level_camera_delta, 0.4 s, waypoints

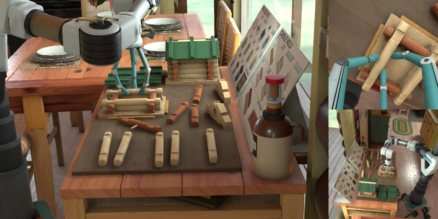R -123 558 1688, 2 100 0, -4 0 -100, 31, tips 0 -16 201, 21 13 201, -21 13 200. Base. Camera 620, -2 35 94, 100 4 0

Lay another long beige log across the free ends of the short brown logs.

R500497500500500500503t500498500i502501500m499501500 B500500500
